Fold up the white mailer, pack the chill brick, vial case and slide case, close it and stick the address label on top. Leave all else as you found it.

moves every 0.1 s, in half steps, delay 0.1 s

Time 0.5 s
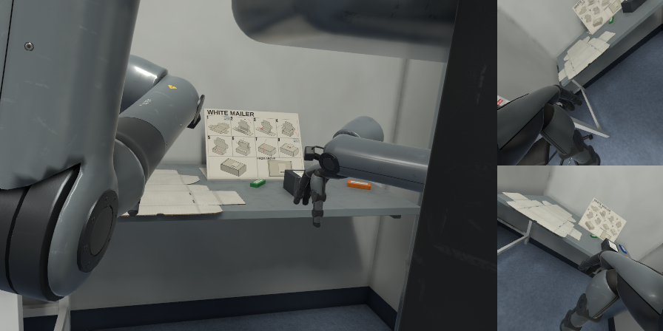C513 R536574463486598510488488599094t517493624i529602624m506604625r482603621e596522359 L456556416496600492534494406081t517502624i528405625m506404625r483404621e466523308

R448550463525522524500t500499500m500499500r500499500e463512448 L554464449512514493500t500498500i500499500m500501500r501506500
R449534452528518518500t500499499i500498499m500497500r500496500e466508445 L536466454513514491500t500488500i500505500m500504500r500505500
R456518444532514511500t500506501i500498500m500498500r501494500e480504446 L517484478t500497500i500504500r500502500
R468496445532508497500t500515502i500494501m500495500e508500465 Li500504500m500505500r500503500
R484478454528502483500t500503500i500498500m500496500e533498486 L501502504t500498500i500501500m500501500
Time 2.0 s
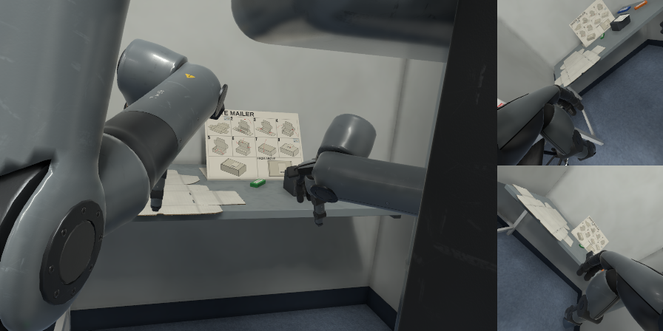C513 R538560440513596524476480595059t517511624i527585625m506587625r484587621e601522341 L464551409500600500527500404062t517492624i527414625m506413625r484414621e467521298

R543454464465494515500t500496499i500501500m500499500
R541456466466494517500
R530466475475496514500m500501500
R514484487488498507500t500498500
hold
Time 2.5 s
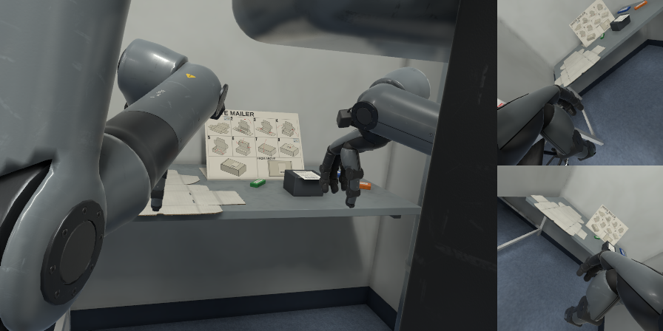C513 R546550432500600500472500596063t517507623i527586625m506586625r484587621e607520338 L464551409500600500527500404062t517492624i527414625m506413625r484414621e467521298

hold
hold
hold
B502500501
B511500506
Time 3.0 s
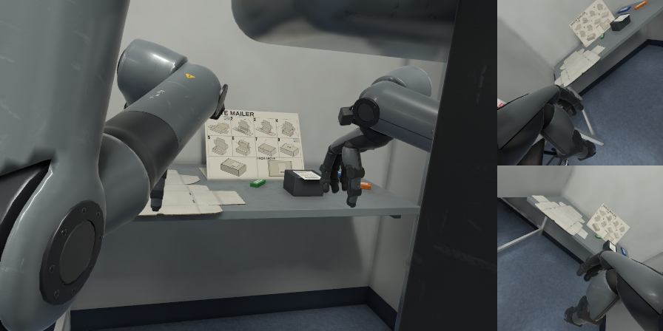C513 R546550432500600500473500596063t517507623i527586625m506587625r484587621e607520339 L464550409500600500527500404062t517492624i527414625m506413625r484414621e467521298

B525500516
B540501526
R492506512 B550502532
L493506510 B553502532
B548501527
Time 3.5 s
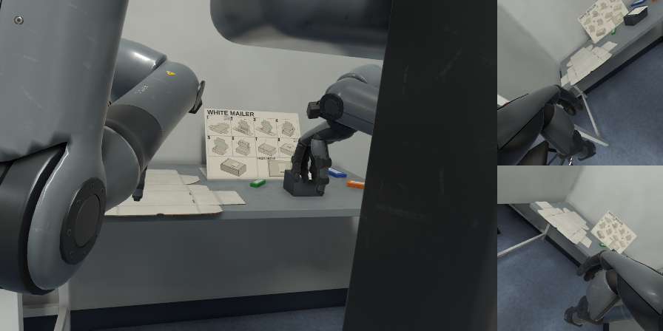C513 R531551450500600500465500594063t517507623i527586625m506587625r484587621e601520358 L452550420500600500535500406062t517492624i527414625m506413625r484414621e463521308

B536501520
L505494489502500501500 B519500511
R508494488 L507494490 B507500502
B506500492
B513500486
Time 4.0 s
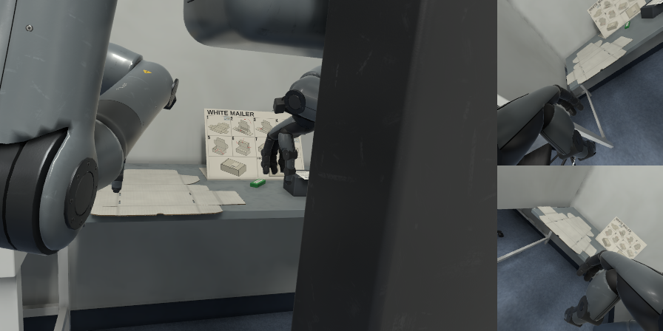C513 R521550462500600500461500592063t517507623i527586625m506587625r484587621e592520378 L442550429500600500539500408062t517492624i527414625m506413625r484414621e458521320

B522500480
B530499474
R497504512 B538499468
L501500504 B544499464
R504500499 B549498460
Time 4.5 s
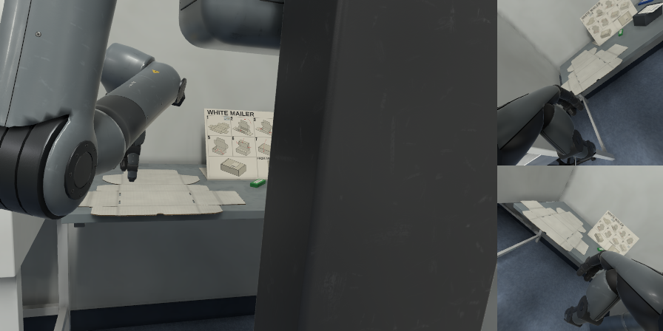C513 R526551479500600500470500595063t517507623i527586625m506587625r484587621e590520387 L445551453500600500530500405062t517492624i527414625m506413625r484414621e450521342

B554498454
B559497450
B563497449
B567497445
B569496444
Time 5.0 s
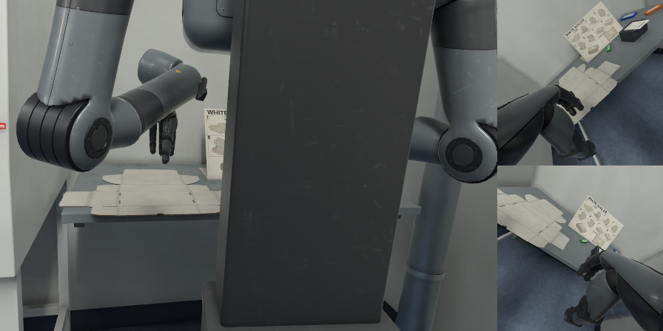C513 R542551506500600500488500599063t517507623i527586625m506587625r484587621e587520405 L457551497500600500511500401062t517492624i527414625m506413625r484414621e442521387

B571496441
B572496441
B573496442
B572496441
L502500501 B571496442
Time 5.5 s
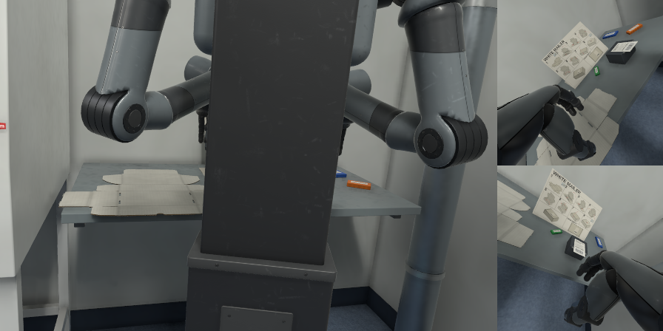C513 R564551533500600500509500600063t517507623i527586625m506587625r484587621e587520422 L479550541500600500491500400062t517492624i527414625m506413625r484414621e441521431

B568496444
B565496446
B562497450
B558497455
B552497458
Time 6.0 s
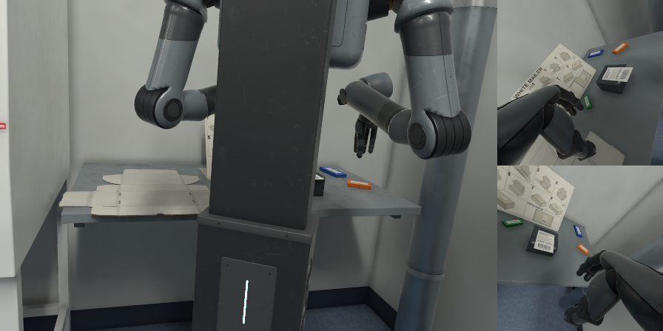C513 R591551555500600500529500596063t517507623i527586625m506587625r484587621e591520442 L510551580500600500471500404062t517492624i527414625m506413625r484414621e451521481

B546498462
B540498469
L497498495 B534499474
B527499478
B520499485
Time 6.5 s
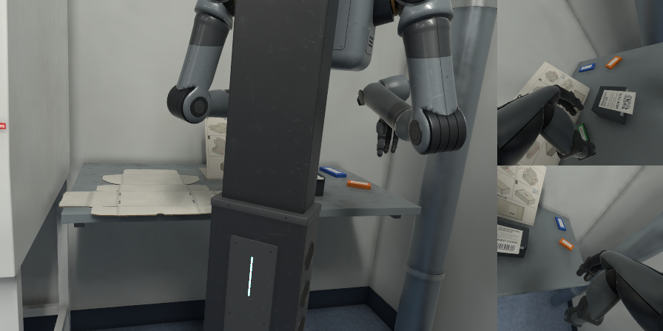C513 R612551566500600500542500591063t517507623i527586625m506587625r484587621e597520456 L534551602500600500458500409062t517492624i527414625m506413625r484414621e464521516

R496498499 B512499490
B505499496
B501499502
B501499509
B502499518
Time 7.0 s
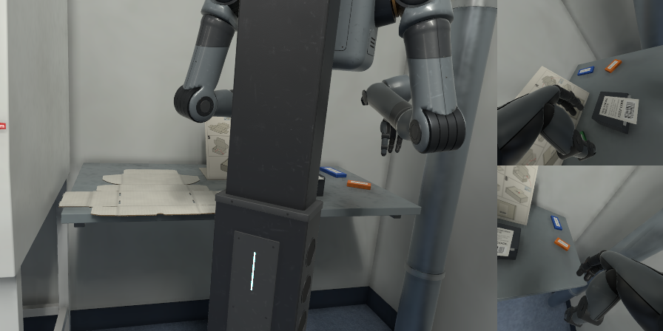C513 R613551569500600500542500591063t517507623i527586625m506587625r484587621e598520459 L536550605500600500458500409062t517492624i527414625m506413625r484414621e465521519

B503499527
L499502504 B504499536
R499500504 B505499543
B505499550
B506500557
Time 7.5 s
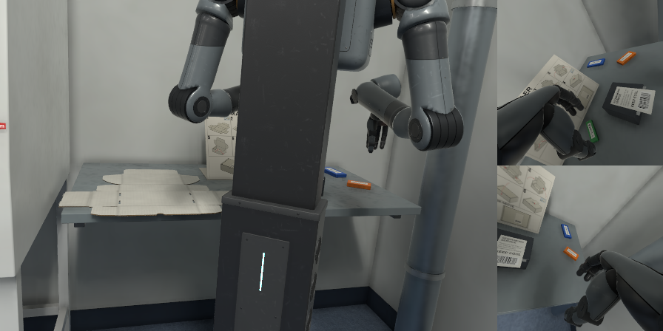C513 R602551582500600500530500596063t517507623i527586625m506587625r484587621e602520471 L521551607500600500470500405062t517492624i527414625m506413625r484414621e462521513

L498500499 B507500564
B508500569
R498500501 B508500574
L498500499 B508500578
R498500499 B509500583
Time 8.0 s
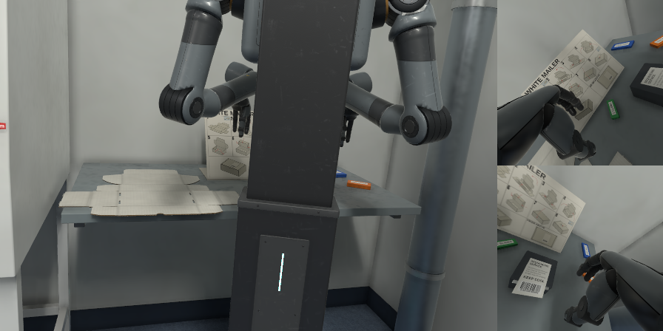C513 R577551601500600500505500600063t517507623i527586625m506587625r484587621e605520493 L492551605500600500495500400062t517492624i527414625m506413625r484414621e459521499

B510500585
B510500587
L499500502 B510500589
B510500589
B510500589
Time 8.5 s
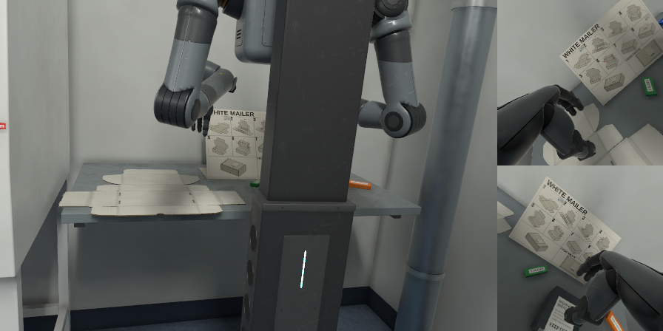C513 R542551615500600500474500597063t517507623i527586625m506587625r484587621e601520521 L459551593500600500526500403062t517492624i527414625m506413625r484414621e460521482

B509500587
B509500585
B509500582
B509500578
B509500574
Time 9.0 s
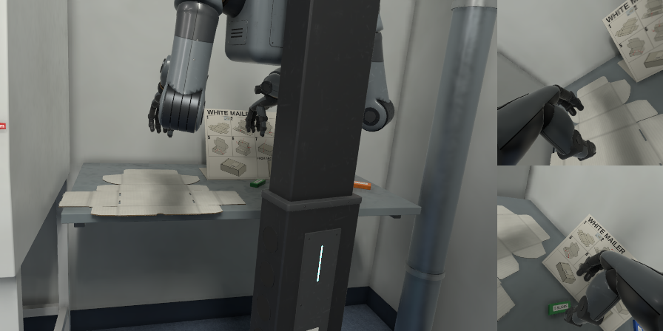C513 R505551618500600500447500585063t517507623i527586625m506587625r484587621e589520545 L433551572500600500553500415062t517492624i527414625m506413625r484414621e466521467

B508500569
B507500563
B507500556
R502498499 B506500549
L501500502 B505499542
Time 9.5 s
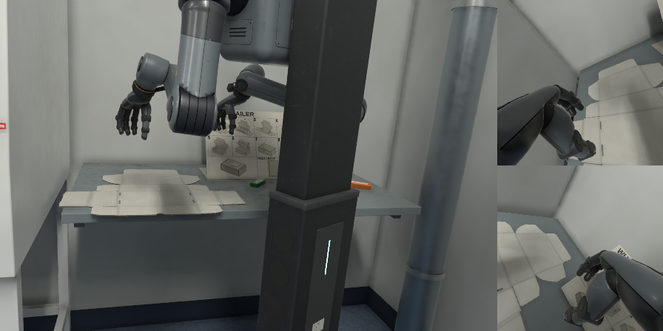C513 R478551613500600500430500571063t517507623i527586625m506587625r484587621e576520560 L417551553500600500570500429062t517492624i527414625m506413625r484414621e473521457

L501500502 B504499534
R502500501 B503499524
B502499517
R504500501 L502500501 B502499508
hold
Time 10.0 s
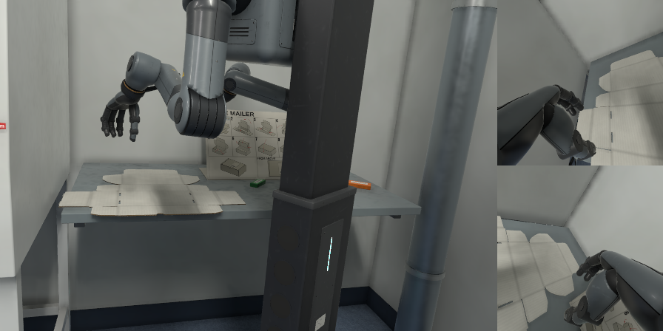C513 R468551609500600500424500565063t517507623i527586625m506587625r484587621e570520566 L413551544500600500576500435062t517492624i527414625m506413625r484414621e476521454

L501500502
hold
hold
hold
R495540496501514498500 L481530517499504502500 B500500500
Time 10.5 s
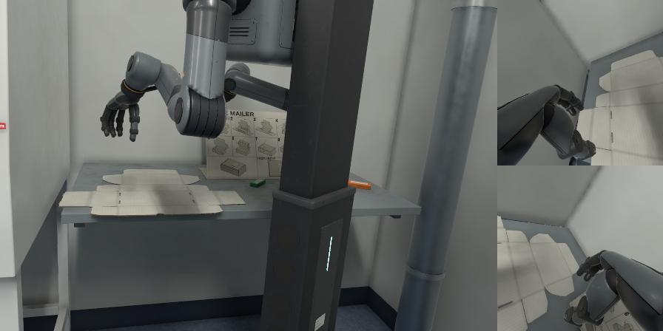C513 R468551610500600500424500565063t517507623i527586625m506587625r484587621e570520566 L413551545500600500576500435062t517492624i527414625m506413625r484414621e476521454

R491582493502528499500 L462560537497506503500
R495600488502534499500 L452574545497508503500
R505596483501536498500e491502466 L448572544499510504500
R528588475499536498500e510496480 L447570539501514504500
R546576469499534498500e520494474 L448568537503518503500
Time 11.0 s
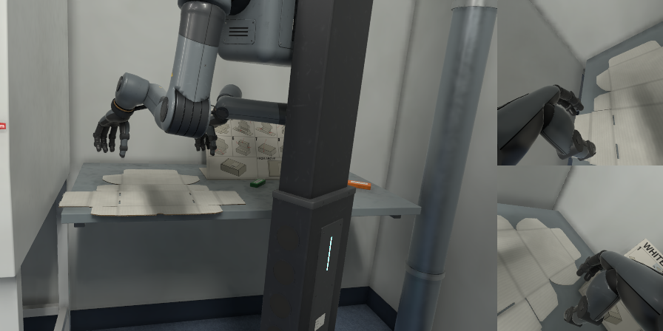C513 R470574606502600500447501585063t517507623i527586625m506587625r484587621e568521556 L401569556497600498570500428062t517492624i527414625m506413625r484414621e465522462

R550572462494534498500e522494479 L448568537506522500500
R544572461492532500500e514494479 L444568536505522497500
R537576465492528500500e511496491 L436566534500520494500
R531574469494524500500e508498502 L433564533494520492500
R521548483496514501500e505498505 L434566527491516493500
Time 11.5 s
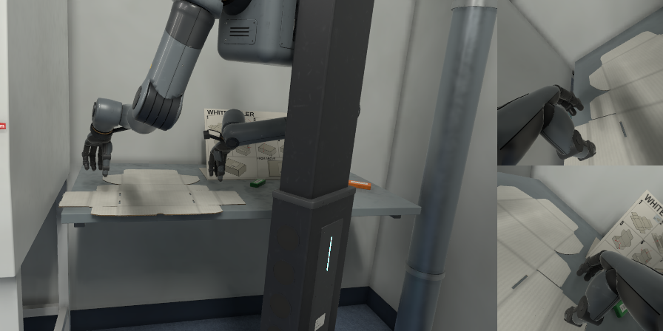C513 R481594596502600494472506596063t517507623i527586625m506587625r484587621e571520553 L386587565501600498555498416062t517492624i527414625m506413625r484414621e447519473

Re501500502 L446562520491512495500
L470538510
L491512502
L501500498
hold
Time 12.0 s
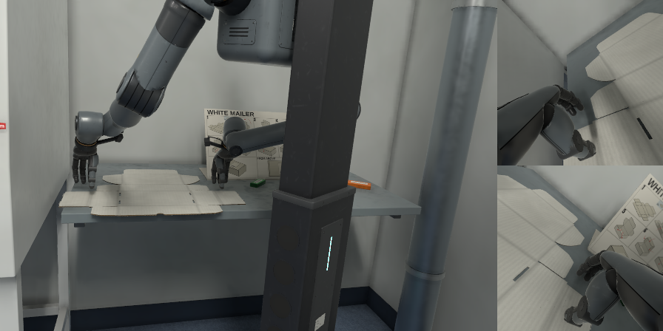C513 R482596595502600494474507596063t517507623i527586625m506587625r484587621e572520553 L379596568503600494550493414062t517492624i527414625m506413625r484414621e439515483

R500504500 L498502499
R502518499 L497520497
R503532497 L498534493
R503526497 L500528494
R501512496 L499512496
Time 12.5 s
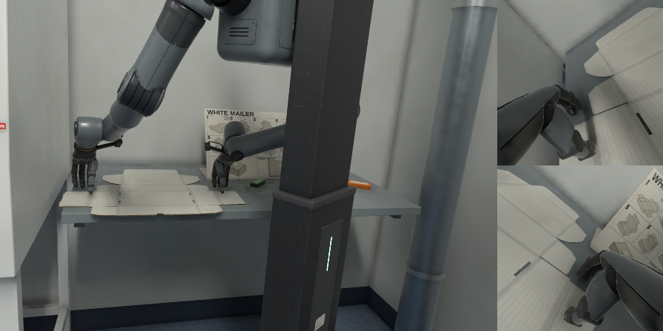C513 R483601595502600494474507596063t517507623i527586625m506587625r484587621e571520553 L378601567503600494550493414062t517492624i527414625m506413625r484414621e439515485

R501506498 L501504498
R501506498 L501506498
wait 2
Rm500499500
hold
R501504498 L501504496
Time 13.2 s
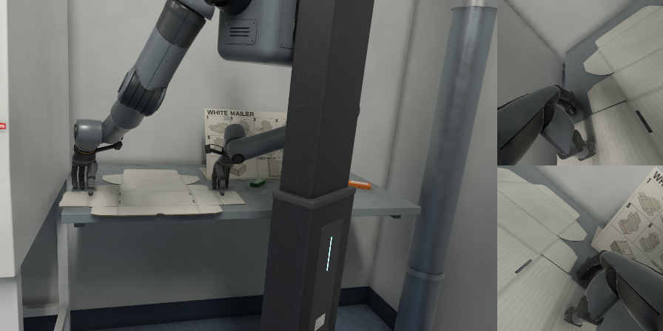C513 R483601595502600494474506596063t517507623i527586625m506587624r484587621e571520553 L378601566503600495550494414061t517492624i527414625m506414624r484414621e439515485

R503504490m500499501 L503504488
R505502481 L505504481
R507502475 L507504475m500501500
R508504477 L508504471
R510504493498496499500 L514504473499494498500i500501499
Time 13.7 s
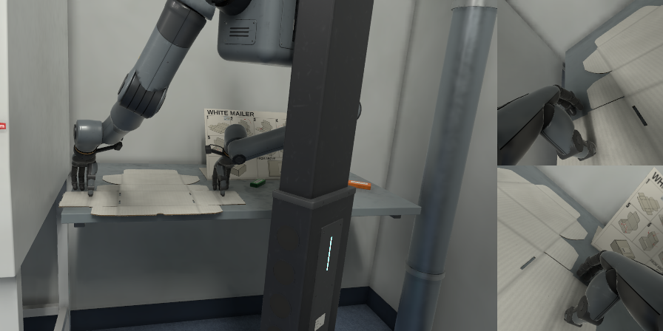C513 R484601592502600494474506596064t517507623i527587625m506587625r484587621e572520551 L379601564503600495550494414062t517492624i527413625m506413624r484414621e440516481

R512504510498490499500 L522504475499490498500
R514504518498488499500 L527504477498488499500
R515502521498488499500 L529504477498488499500i500500501
R515502521498488499500 L529504477498488499500
R515504521498488499500m500503500 L529504477498488499500m500501501
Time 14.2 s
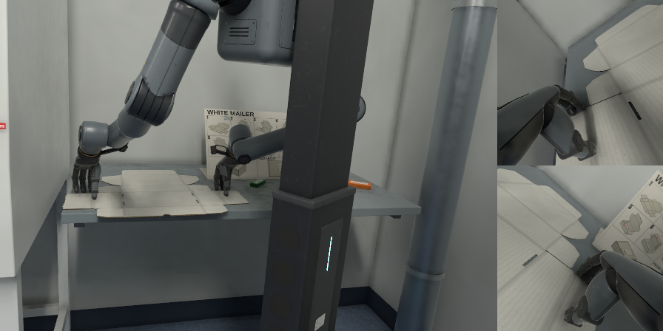C513 R487601594502600494465506593062t517507623i527586625m506584625r484587621e576518555 L385601557503600495558494419062t517492624i527414625m506413624r484414621e449520473

R513504520500490500500 L529504477499488498500
R511498520500490500500m500504500 L527500478499488498500
R505474518e517492521 L517476490m500502500
R498450514498498499500 L503452503
R496460507m500499500 L496458507
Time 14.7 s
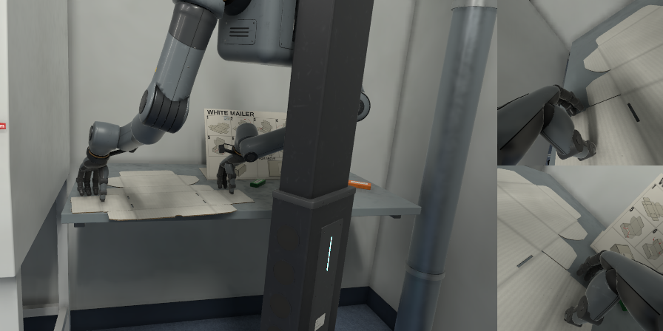C513 R489597599503600494458506590064t517507623i527586625m506587624r484587621e581516559 L391597553504600495564493424061t517492624i527414625m506414625r484414621e455521468

Rm500499500 Lm500499500
hold
R500500500
R500500500500498500500 L505500497502502501500
R491500502500484500500 L526498480509512505500
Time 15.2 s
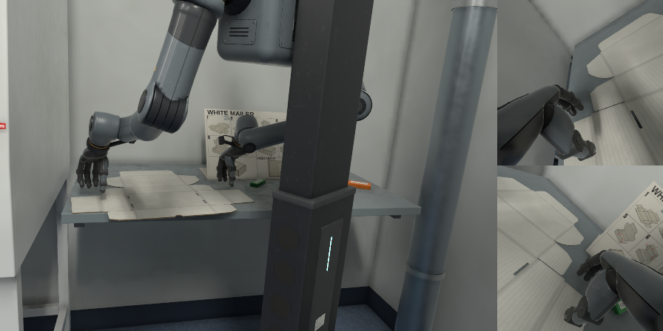C513 R489594599503600494458507590063t517507623i527586625m506587624r484587621e581516560 L390594553504600495564493424062t517492624i527414625m506414625r484414621e455521467

R479500502500470500500 L551496460517522507500i500499500
R475500501502462501500 L564494450519528507500i500500499m500501500
R477500502501462502500 L569494449521528506500
R477502502499462502500 L566496450521528506500
R476502504500462500500 L568496451521528506500r500501500
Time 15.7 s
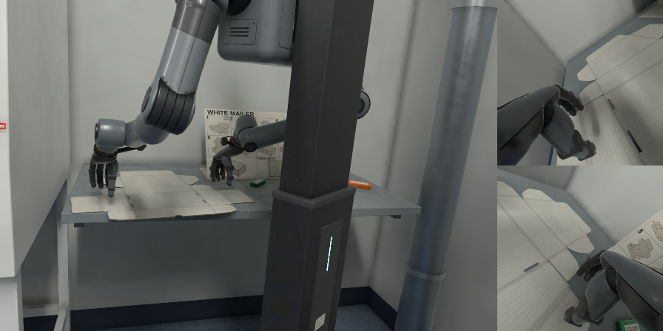C513 R483594600504600495433506574063t517507624i527586625m506587624r484587621e581515571 L404592543499599510547510412061t517492624i527414624m506414625r484414621e462516444

R476502504500462500500 L566496452521528506500
R476500504500462500500 L564496451521528506500i500500501
R475500501500462500500 L564496451521530506500
R474500503499462502500 L564496450521530506500t500499500
R476502504499462502500 L562498451521528506500i500501500
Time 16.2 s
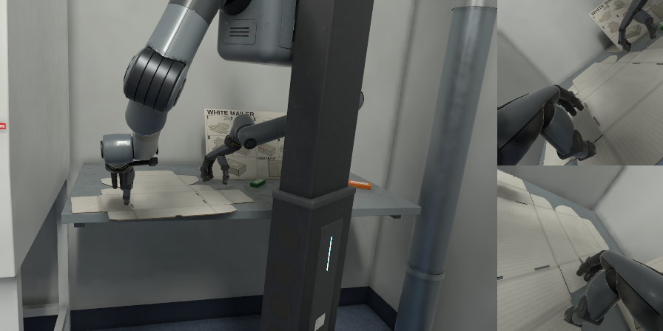C513 R477595601506600497412506546063t517507624i527586625m506587624r484587621e578511586 L421591530497595530521530407061t517492624i527414625m506414625r484414621e454500425

R476502504500462500500 L564500451521528506500
R477502502500462500500 L560514457521528506500
R477502502498462499500 L556532464522526504500
R477502502498462499500 L543560479518524501500
R476500504500462500500 L529578502515520500500
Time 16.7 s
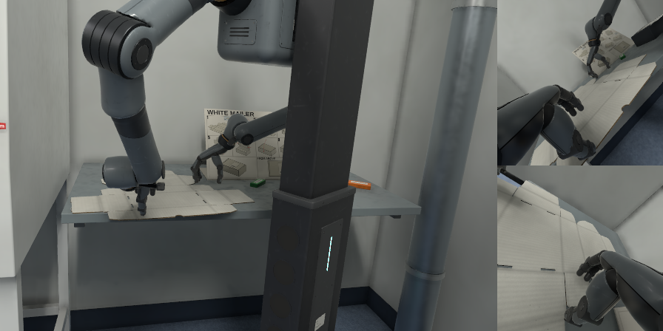C513 R470595602506600499401506512063t517507623i527586625m506587624r484587621e570505602 L438595519502588548496548412060t517492624i527415625m506414625r484414621e442495425

R476502504499462502500 L505558541509512498500
R476502504499462502500 L487526569
R476502504500464500500 L487506554
R477502502500464500500
R477500500498462499500
